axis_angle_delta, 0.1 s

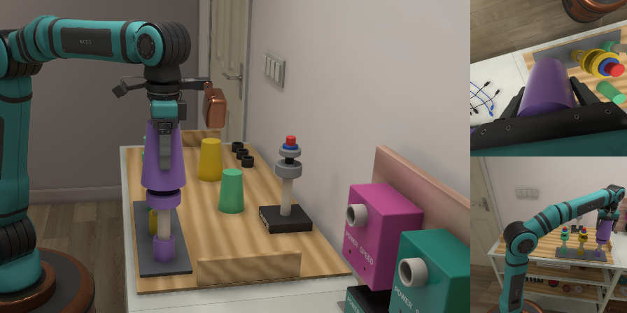R 709 -234 1076, 0 0 -100, -50 86 0, 82. Base. Camera 1163 -1150 1436, -29 90 -33, 95 32 4

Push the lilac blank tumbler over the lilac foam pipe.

position: -0.1 0.0 -5.4; rotation: -0.23 -0.97 0.10 0.2; gripper: 7.4
base: 0.0 0.0 0.0
